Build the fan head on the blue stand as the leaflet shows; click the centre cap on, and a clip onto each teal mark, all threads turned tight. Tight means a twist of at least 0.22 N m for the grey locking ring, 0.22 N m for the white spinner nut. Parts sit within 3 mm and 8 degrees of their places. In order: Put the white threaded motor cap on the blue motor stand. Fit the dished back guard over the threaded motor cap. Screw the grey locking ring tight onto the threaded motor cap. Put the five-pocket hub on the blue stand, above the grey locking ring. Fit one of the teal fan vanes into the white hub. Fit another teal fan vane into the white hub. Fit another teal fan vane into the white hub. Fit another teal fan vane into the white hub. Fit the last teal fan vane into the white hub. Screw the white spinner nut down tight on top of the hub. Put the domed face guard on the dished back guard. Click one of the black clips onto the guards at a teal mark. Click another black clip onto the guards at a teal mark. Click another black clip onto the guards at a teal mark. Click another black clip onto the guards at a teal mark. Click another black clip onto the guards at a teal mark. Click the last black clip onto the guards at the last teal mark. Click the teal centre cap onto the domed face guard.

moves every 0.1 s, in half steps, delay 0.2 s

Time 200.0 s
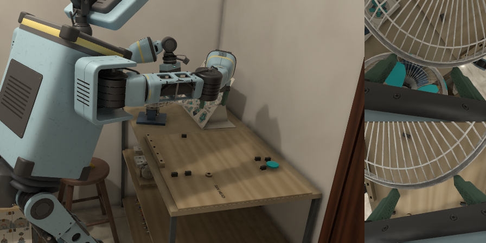C521 R540634641493599511585500552104e525587560 L494635690511599493444500417104e415600675

B500500502
B500500505
B501501507
L503498495 B501501510
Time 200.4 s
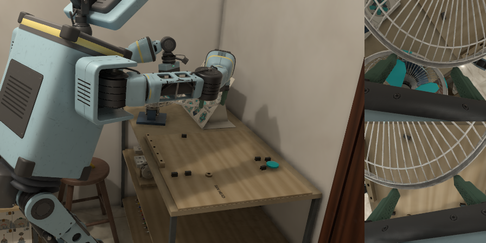C521 R539634642493599511585500553104e525587561 L492635691511599493444500417104e414600675

B501500512
B501500514
B501500515
B501501515
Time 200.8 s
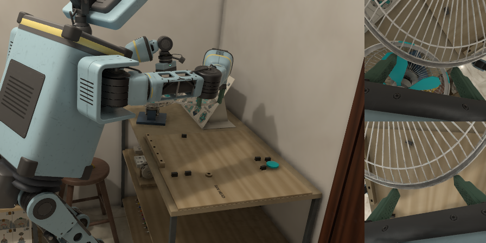C521 R536634648493599511583500556104e525587566 L488635694511599493447500415104e410600676

B502501516
B502501517
B502500517
B501500516
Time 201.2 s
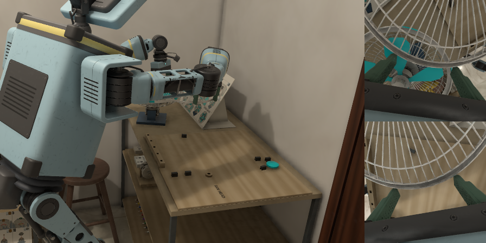C521 R531634656492599510580500560104e524587573 L480636700512599494452500412104e404600677

B501500514
B501501513
B501501511
B501500509
